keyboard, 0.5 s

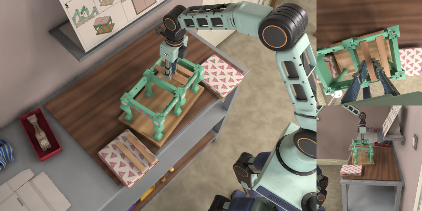R 70 988 753, -1 100 -1, 57 1 82, 22. Base. Camera 1966, 2 85 52, 100 -2 0

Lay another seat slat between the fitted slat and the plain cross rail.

> f2 z16
